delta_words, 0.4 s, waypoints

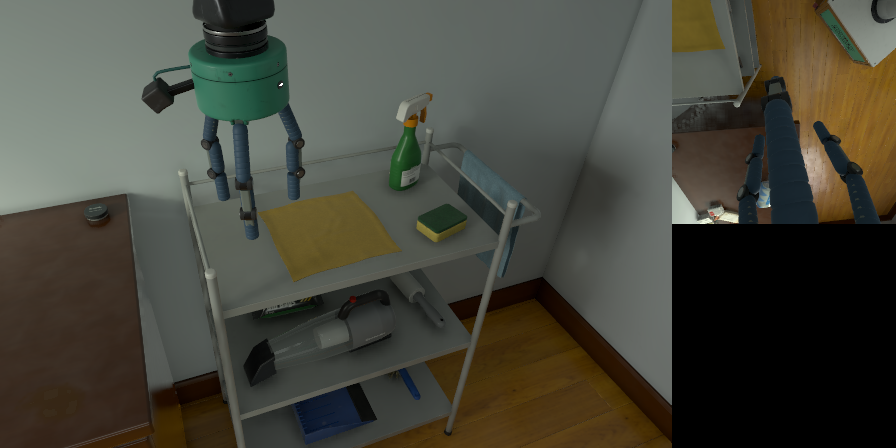R -93 375 527, 2 100 1, 88 -1 -48, 90. Camera 688, 1 61 79, 100 -2 0

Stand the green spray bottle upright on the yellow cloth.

R right 48 down 5 away 91 tipaway 1 cw 3 tipright 1
